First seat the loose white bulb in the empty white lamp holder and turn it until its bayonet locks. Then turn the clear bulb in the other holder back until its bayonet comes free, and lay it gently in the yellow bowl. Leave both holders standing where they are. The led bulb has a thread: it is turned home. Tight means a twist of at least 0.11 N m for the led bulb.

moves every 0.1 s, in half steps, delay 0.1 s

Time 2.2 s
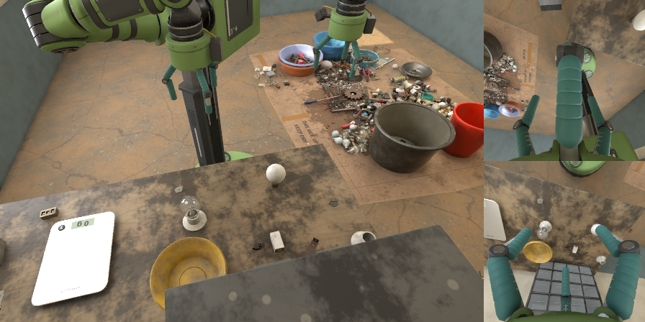C548 R472592381500600500556500583102e405554393 L562601425500600500445500416102e573556493

hold
R500506500 L500506500
R500520500e500518500 L500520500e500518500
R500538500e500536500 L500538500e500538500
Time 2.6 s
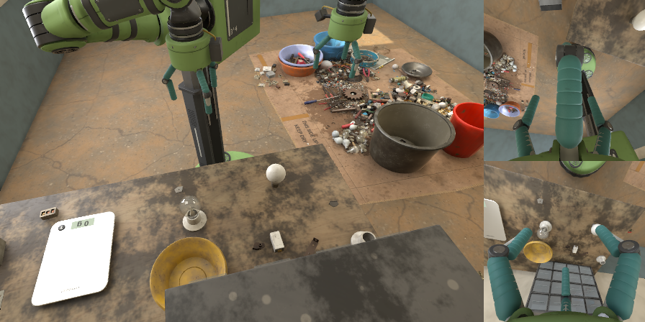C548 R472592381500600500556500583102e405554393 L562602425500600500445500416102e573557493

R500556500e499552502 L500556500e500554500
R500566500e499560502 L500566500e502564501
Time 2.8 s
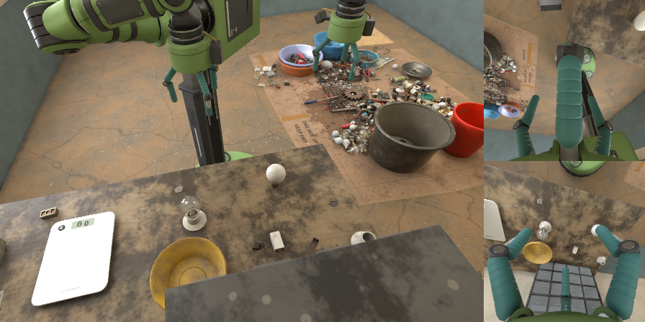C548 R472596381500600500556500583102e405558393 L562605425500600500445500416102e573561493

R500566500e499560502 L500566500e502564501
R500556500e501560498 L500558500e500558500
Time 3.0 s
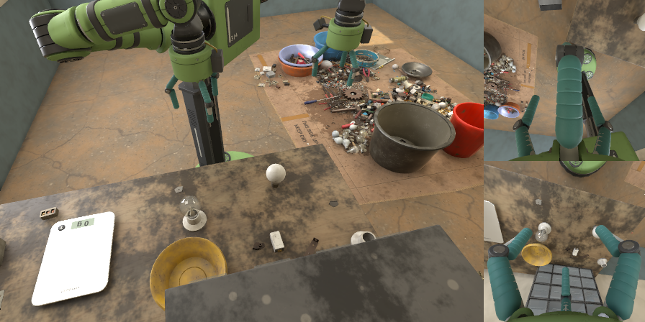C548 R472601381500600500555500583102e405563393 L562610425500600500445500416102e573566493

R500538500e502550497 L500538500e498544499
hold
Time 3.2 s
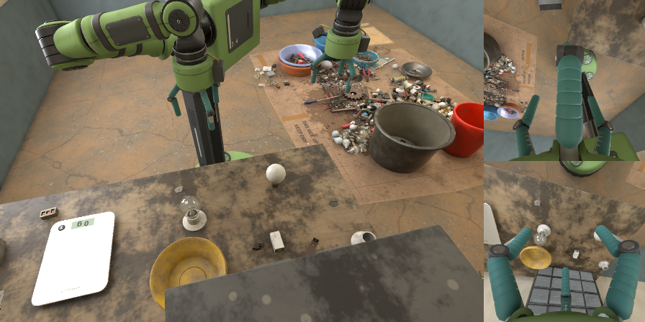C548 R472606381500600500555500583102e405567393 L562616425500600500445500416102e573570493

hold
hold
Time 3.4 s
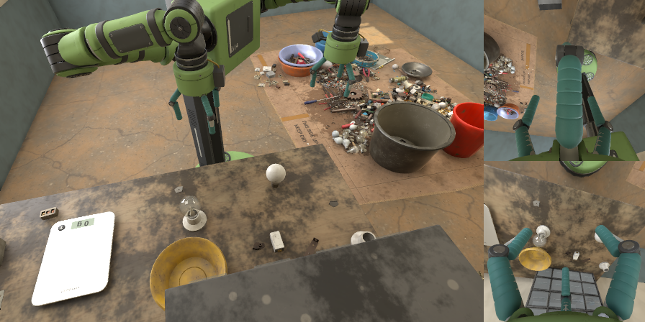C548 R472607381500600500556500583102e405569393 L562616425500600500445500416102e573571493

hold
R507510497504510488476
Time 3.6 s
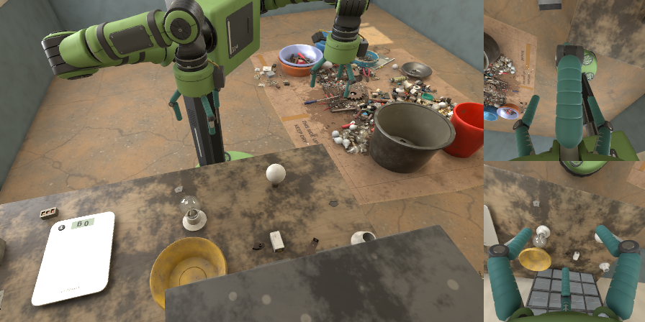C548 R472607381500600500556500583102e405569393 L562616425500600500445500416102e573571493

R517522493507522476500
R536544487513538458500
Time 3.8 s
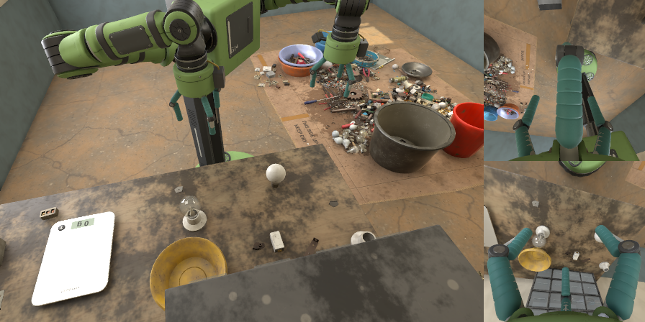C548 R473609381507600502560494580083e404569394 L562616425500600500445500416102e573571493

R556566481520550445500
R575586475528558437500
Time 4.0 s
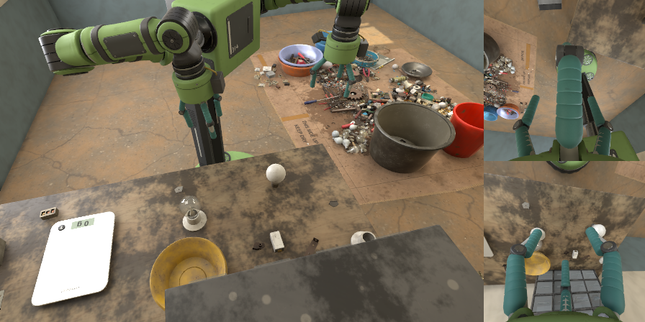C548 R476613380518598504567485573078e400569398 L562616425500600500445500416102e573571493

R589600472535560434500
R597608471540558433500
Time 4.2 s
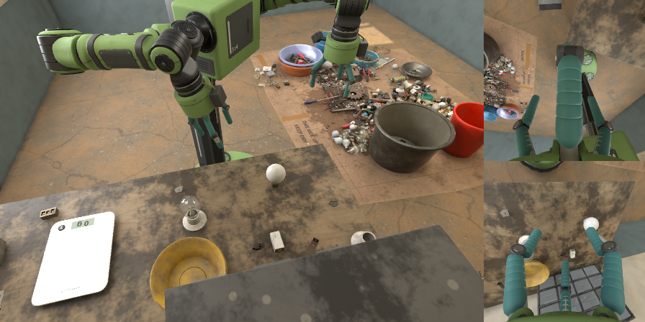C548 R483620378536593509573466560078e398570400 L562616425500600500445500416102e573571493

R603612470544554435500
R601608476546548439500
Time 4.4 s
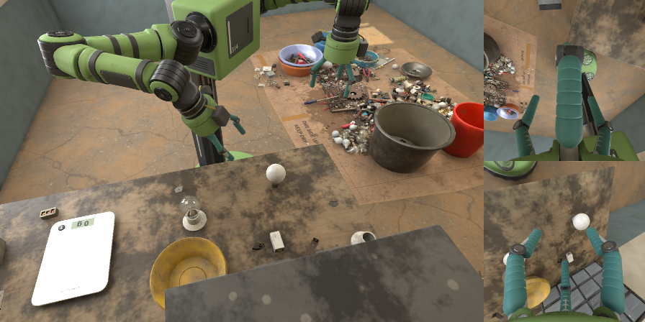C548 R491629376553584513573447544078e398573399 L562616425500600500445500416102e573571493

R596600480543542447500
R581586487535532461500
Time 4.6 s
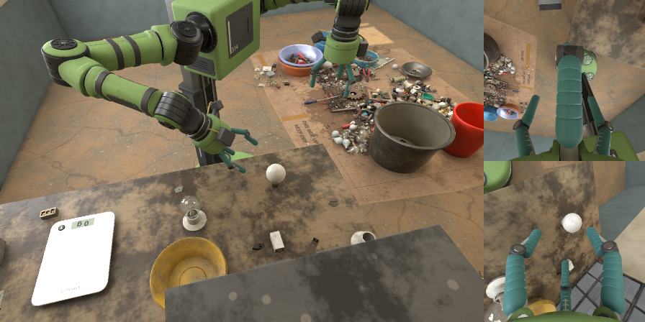C548 R500639374570570516566429524078e400577396 L562616425500600500445500416102e573571493

R563568494524524473500
R541542497514514483500
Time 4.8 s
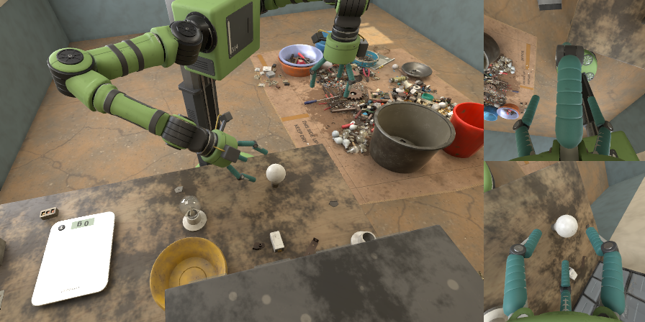C548 R504643373574565516563424517078e402581392 L562616425500600500445500416102e573571493

R522522501
R507508500502502497500
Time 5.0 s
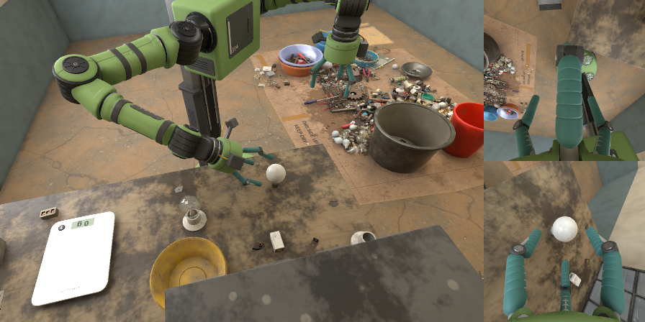C548 R507646373577562516560421513078e404583391 L562616425500600500445500416102e573571493

R502502501
hold
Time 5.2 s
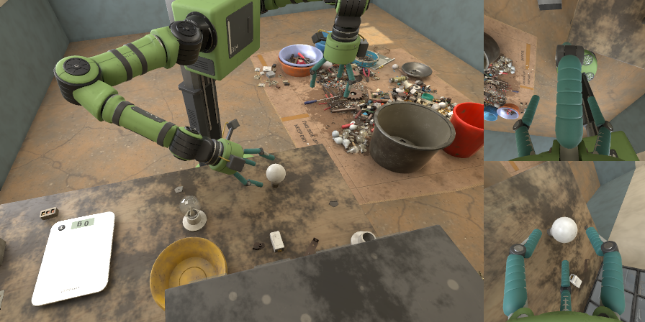C548 R507646373577562516560421513078e404583390 L562616425500600500445500416102e573571493

hold
R515510503
R530520507
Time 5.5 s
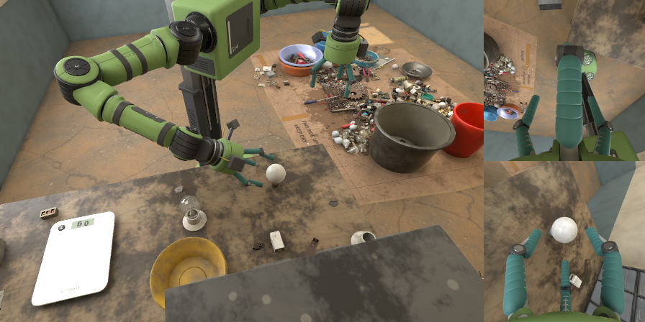C548 R508646373577562516560421513078e404583390 L562616425500600500445500416102e573571493

R546534511
R555542512
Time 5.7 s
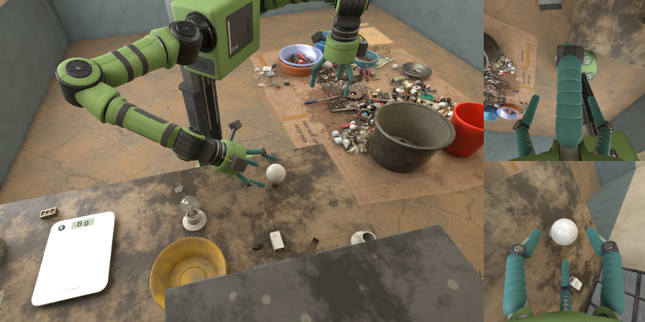C548 R512649374577562516560421513078e407584388 L562616425500600500445500416102e573571493

R551540512
R542532510
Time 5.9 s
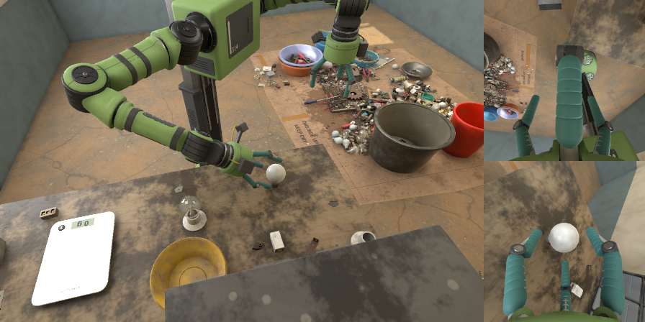C548 R516652375577562516560421513078e410587385 L562616425500600500445500416102e573571493

R525520506
hold
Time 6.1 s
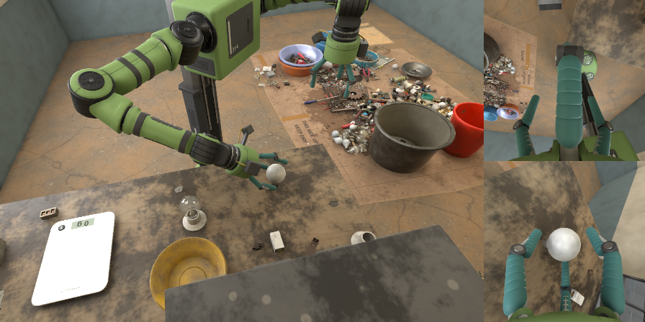C548 R518654376577562516560421513078e413588383 L562616425500600500445500416102e573571493

hold
R500500500
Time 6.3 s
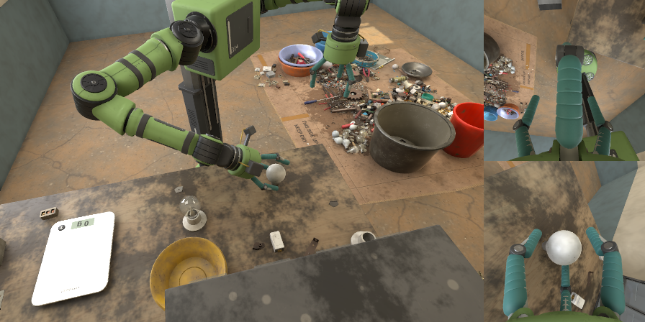C548 R518654376577562516560421513078e413588383 L562616425500600500445500416102e573571493

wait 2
R500498500500500500466
hold
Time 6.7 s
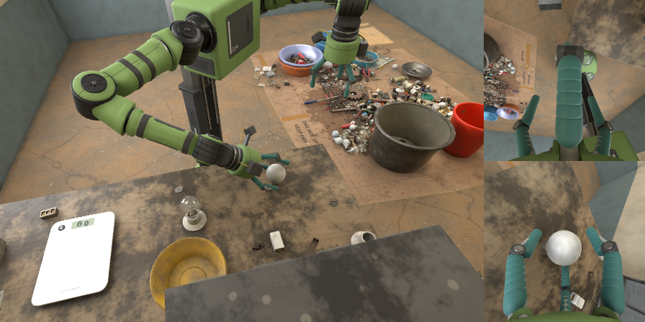C548 R518654376577562516560421513078e413588383 L562616425500600500445500416102e573571493

hold
R500498500
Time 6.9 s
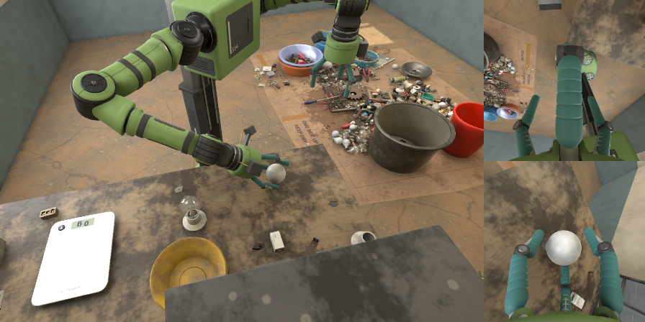C548 R518654376577562516560421513053e413588383 L562616425500600500445500416102e573571493

hold
R500496500
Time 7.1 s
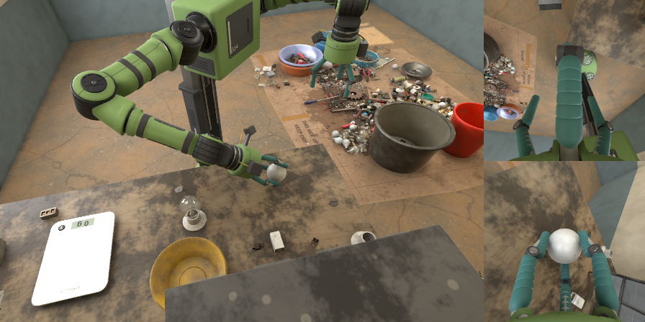C548 R518654376577562516560421513052e413588383 L562616425500600500445500416102e573571493

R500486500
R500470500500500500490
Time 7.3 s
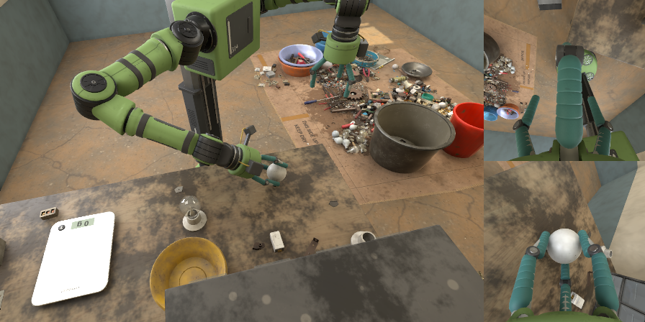C548 R518653376577562516560421513052e413588383 L562616425500600500445500416102e573571493

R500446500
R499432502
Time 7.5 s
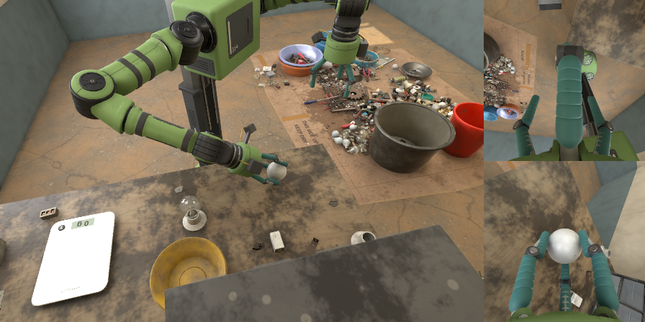C548 R518649376577562516560421513052e412587384 L562616425500600500445500416102e573571493

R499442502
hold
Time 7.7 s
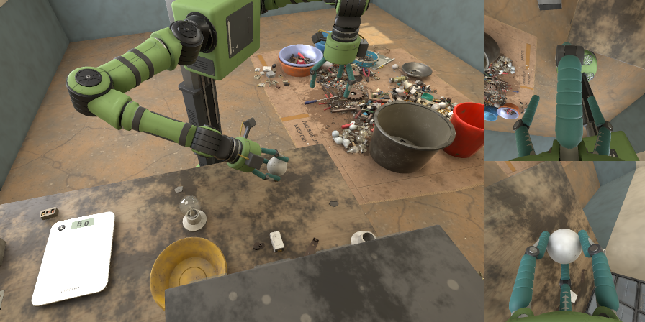C548 R518644376577562516561421513053e410586385 L562616425500600500445500416102e573571493

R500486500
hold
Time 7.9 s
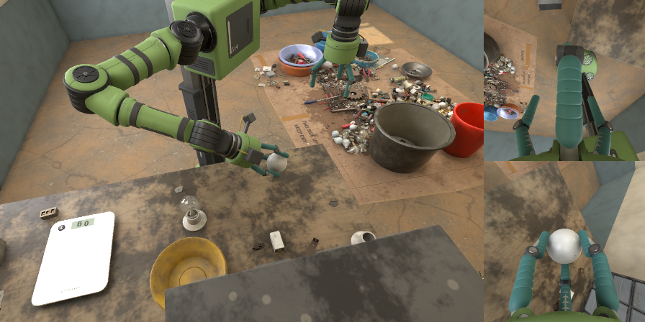C548 R518643376577562516560421513053e410585385 L562616425500600500445500416102e573571493

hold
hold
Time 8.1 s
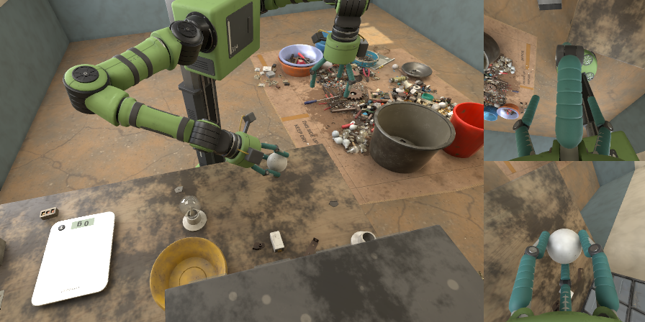C548 R518643376577562516560421513053e410585385 L562616425500600500445500416102e573571493

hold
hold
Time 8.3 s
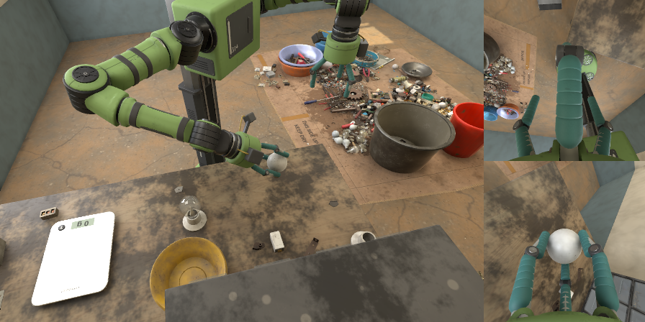C548 R518643376577562516560421513053e410585385 L562616425500600500445500416102e573571493

R517492483500502500500
R534484463500504500500
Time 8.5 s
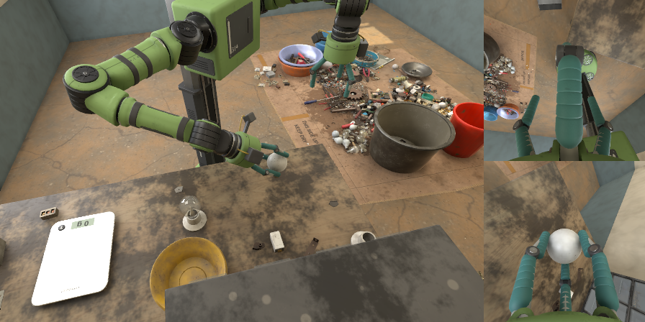C548 R519642375577562516560421512052e410586385 L562616425500600500445500416102e573571493

R560478433500506500500
R581480410500508500500
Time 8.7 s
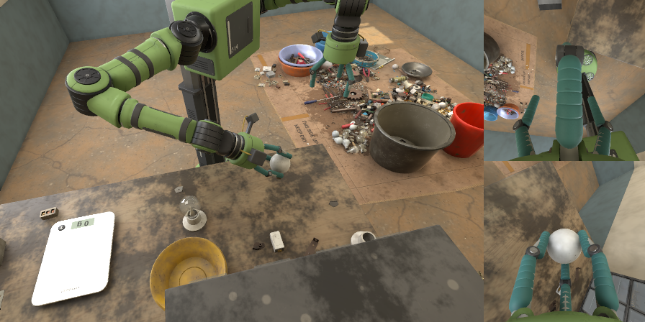C548 R522641371577562515561421512052e413587383 L562616425500600500445500416102e573571493

R594486395500508500500
R601490390500510500500
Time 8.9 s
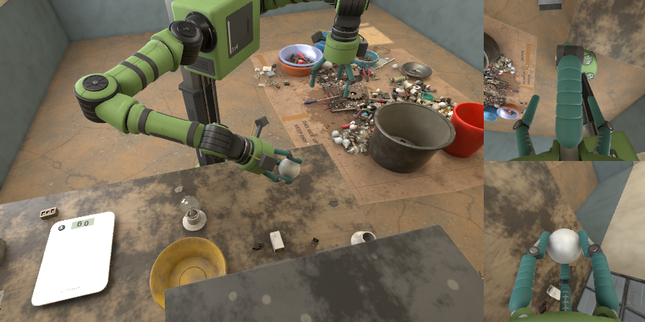C548 R531639361577562513561421510052e420591379 L562616425500600500445500416102e573571493

R603494390500510500500
R606498389498510499500
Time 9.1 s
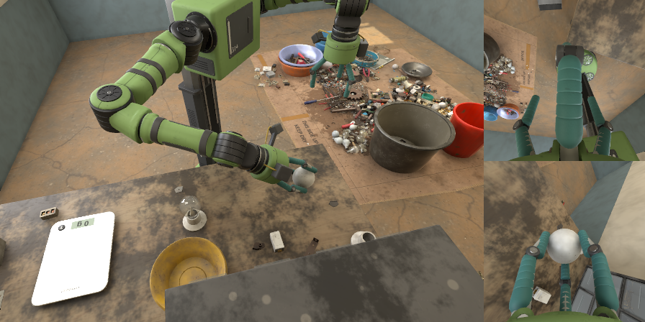C548 R537639355578562512561421509052e429595375 L562616425500600500445500416102e573571493

R608502390498508499500e636536472
R607506392498508499500
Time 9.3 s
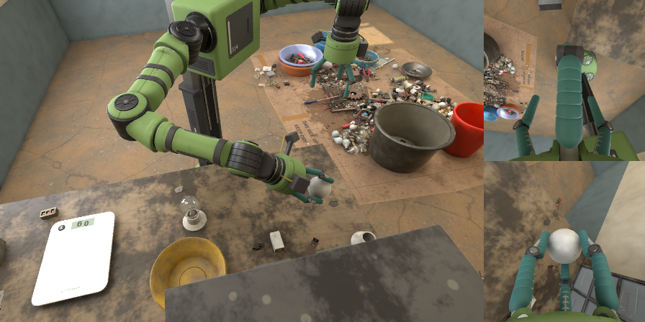C548 R546639346578562511561421508052e439599373 L562616425500600500445500416102e573571493

R604508400498508499500
R598512410498508499500
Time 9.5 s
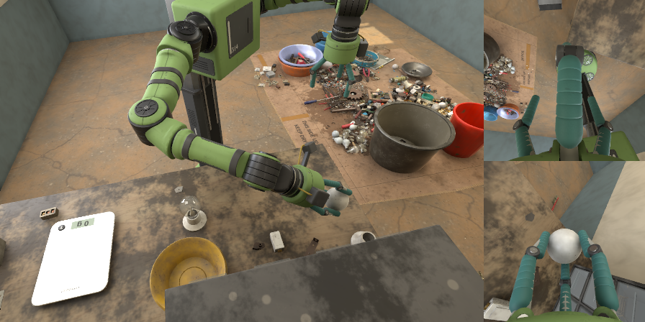C548 R556640336578561509561421506052e451601372 L562616425500600500445500416102e573571493

R586514428498508499500
R572516443
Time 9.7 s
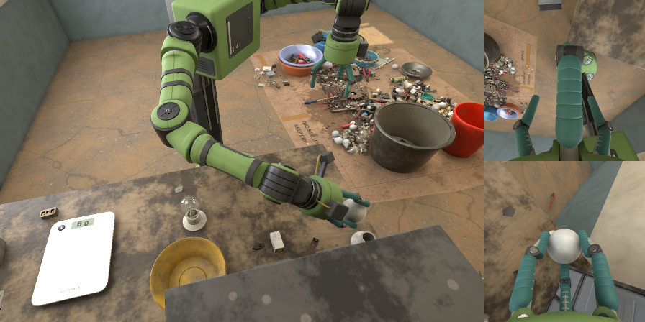C548 R563641330579561508561421505052e463602372 L562616425500600500445500416102e573571493

R557516462499506502500
R542516476
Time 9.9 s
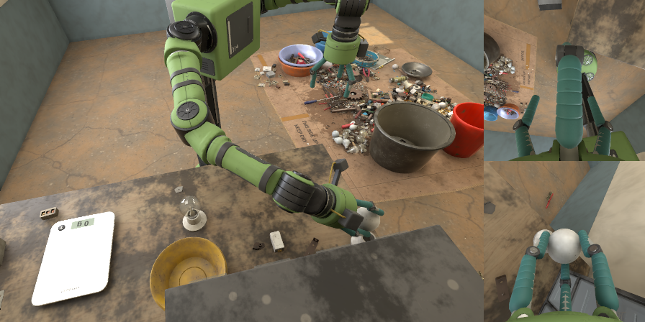C548 R566642328579561507561421505052e472603374 L562616425500600500445500416102e573571493

R527512487
hold
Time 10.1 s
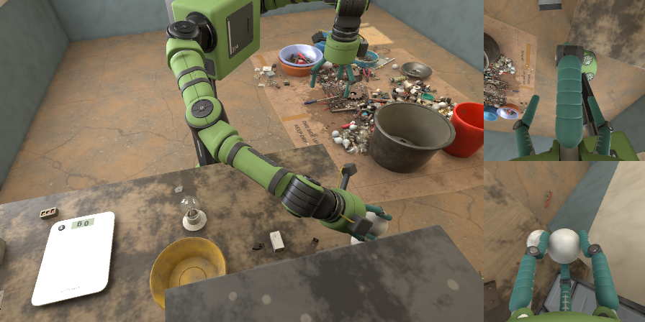C548 R569643327578562506562421504052e478602375 L562616425500600500445500416102e573571493

hold
hold
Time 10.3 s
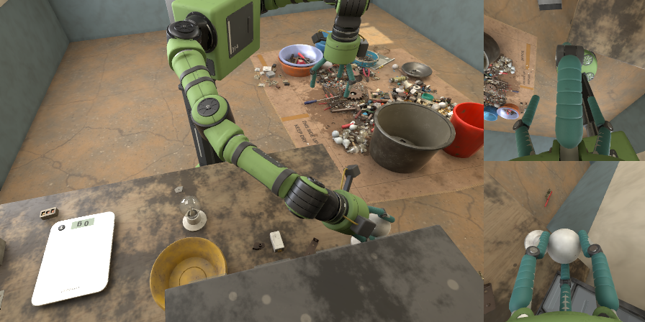C548 R570643326578562506562421504052e479602376 L562616425500600500445500416102e573571493

hold
hold
R502504501
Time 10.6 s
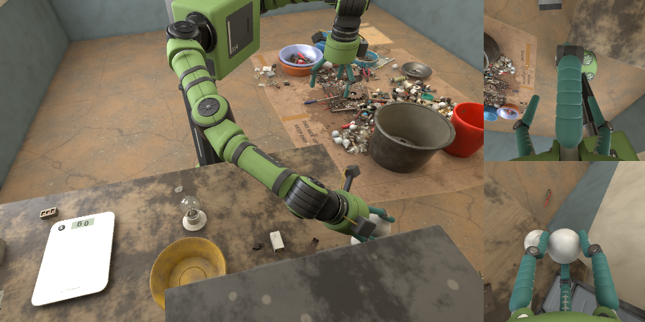C548 R570643326578562506562421504052e479602376 L562616425500600500445500416102e573571493

R500508503
R500518503
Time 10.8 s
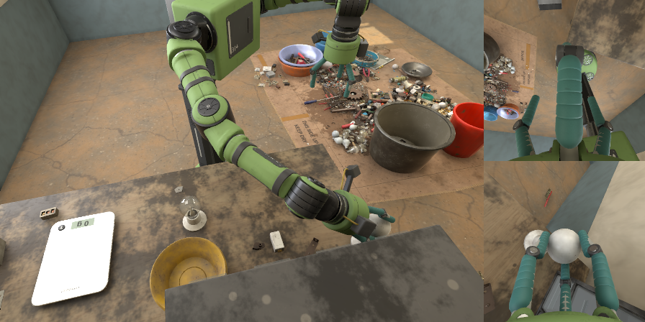C548 R570644326578562506562421504052e479603376 L562616425500600500445500416102e573571493

R499526502
R498534499
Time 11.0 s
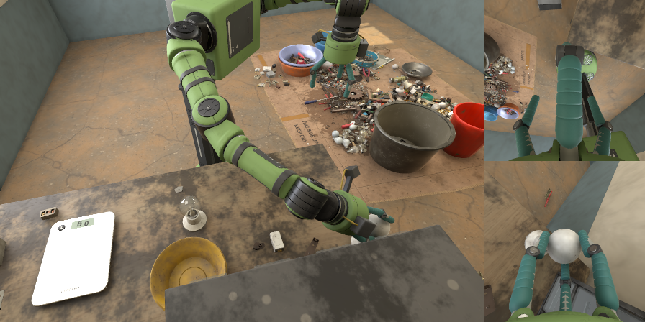C548 R570646326578562506562421504052e479603376 L562616425500600500445500416102e573571493

R498538499500500503500
R498540499500500507500
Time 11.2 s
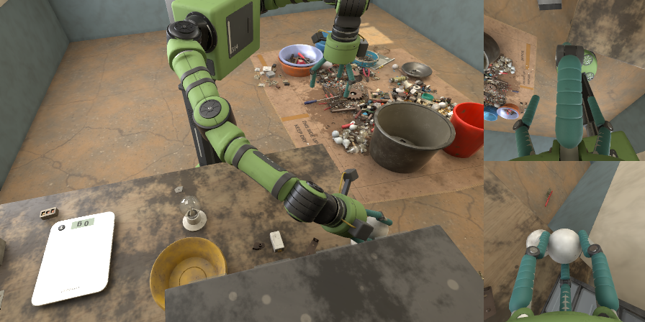C548 R570648326578562506562421504052e481605377 L562616425500600500445500416102e573571493

R498538499499500509500
R496538499499500509500
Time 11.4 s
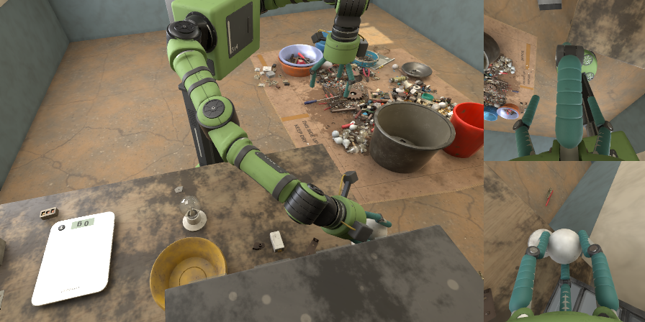C548 R570649326578563505563422504051e483604378 L561616425500600500445500416102e573571493

hold
hold
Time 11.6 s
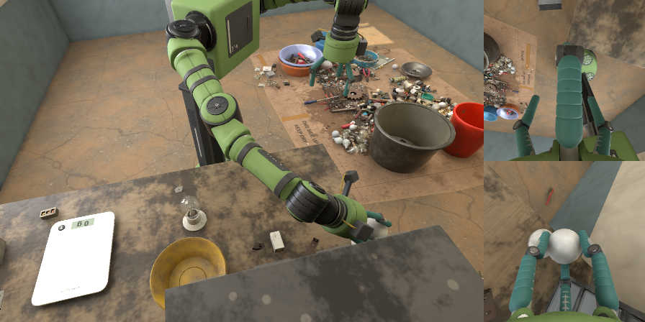C548 R570649327577563505563423505051e484604378 L561616426500600500445500416102e573571493

hold
hold
R493536495500510507500
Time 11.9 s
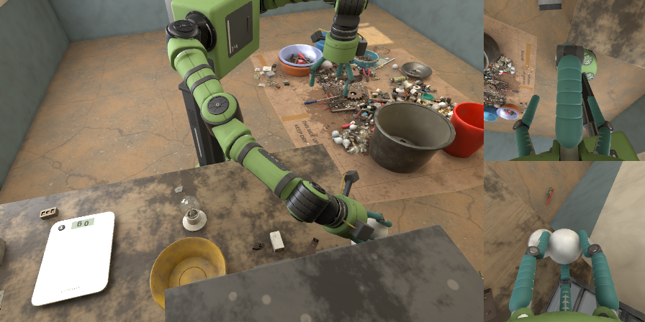C548 R570649327577563505563423505051e484604378 L561616426500600500445500416102e573571493

R493536495500522507500
R493536495500538507500
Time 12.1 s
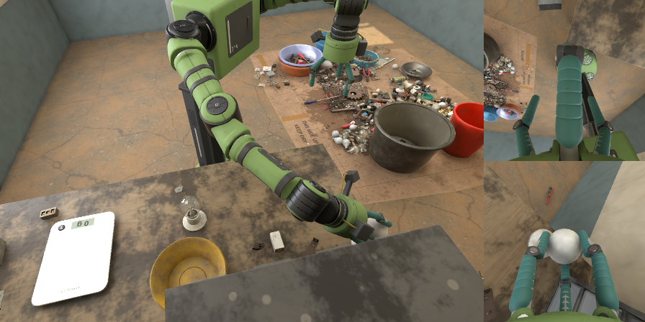C548 R570649326577564502564423502051e481604377 L561616426500600500445500416102e573572493

R492536497501552506500
R491538499501558506500e430472477
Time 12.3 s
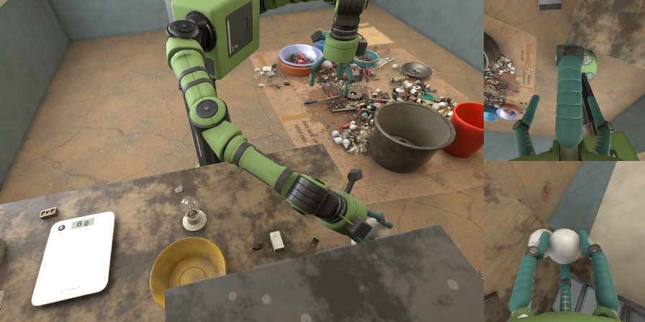C548 R570649326576564489564423491051e474605375 L561616426500600500445500416102e573572493

R490538500501556506500
R492538501502552504500
